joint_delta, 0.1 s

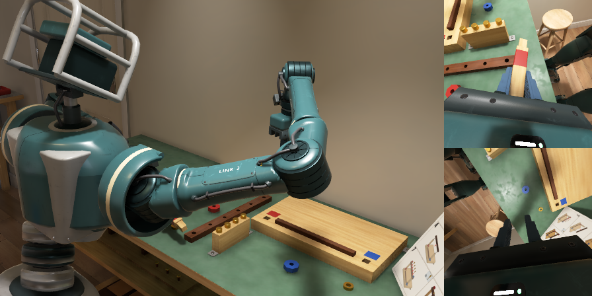R joints 132 63 -105 102 -67 108 145, 398 -329 332, -1 0 -100, 97 -25 -1, 29. L joints 89 54 -117 124 110 -22 111, 342 50 73, -1 -77 -64, -92 26 -30, 25. Torso joints 363. Base. Camera -477 -886 764, 70 62 -36, 67 -74 2

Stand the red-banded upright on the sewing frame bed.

R499501500501500499500500 L512448546461489464392475 T501 B500500500
